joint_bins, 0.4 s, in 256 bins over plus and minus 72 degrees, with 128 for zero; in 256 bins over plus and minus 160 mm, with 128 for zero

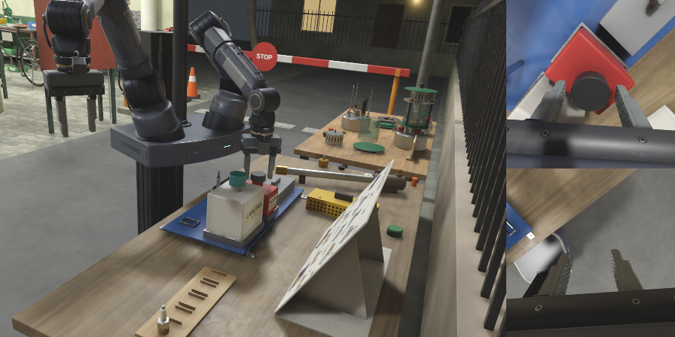R joints 38 11 -3 82 -15 73 -28, 351 -540 336, 0 0 -100, -17 -99 0, 48. L joints -68 75 -58 89 48 58 148, 450 -56 149, 0 0 -100, 54 84 0, 60. Torso joints 580. Base. Camera 1231 -898 592, -65 68 -35, 70 71 7

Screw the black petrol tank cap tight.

128 128 128 128 128 128 128 111 127 130 125 128 132 131 150 118 128 128 128 128
